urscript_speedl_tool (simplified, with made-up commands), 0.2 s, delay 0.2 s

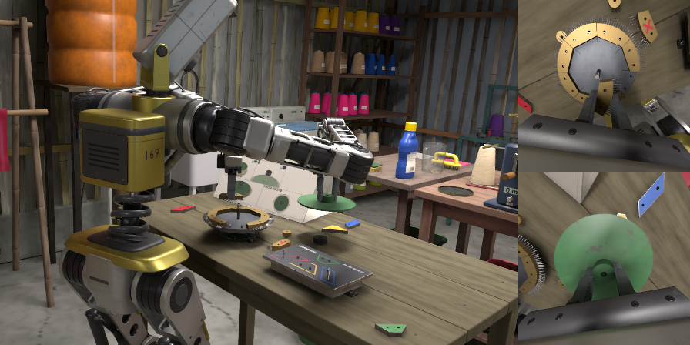R 228 402 1468, 0 100 0, 98 0 20, 34. L -59 397 1428, 0 100 0, 9 0 -100, 25. Base. Camera 534, 1 22 97, 100 -6 0

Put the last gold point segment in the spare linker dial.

right: speedl(in_tool([0.000, 0.000, 0.000, 0.00, 0.00, 0.00]), a=5)
right: rq_move(200)
left: speedl(in_tool([0.028, 0.074, 0.089, 0.00, 0.03, 0.18]), a=5)
left: rq_move(221)
set_base([0.000, 0.000, 0.00])
